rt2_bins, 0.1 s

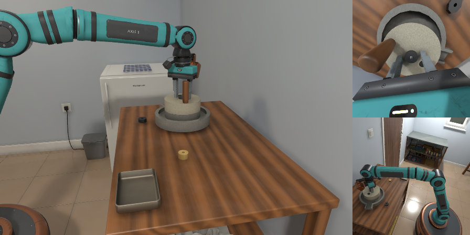R 883 53 920, 0 0 -100, -64 77 0, 48. Camera 537 -803 1185, 32 87 -37, 94 -35 -1

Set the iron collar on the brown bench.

0 128 128 128 128 128 128 236
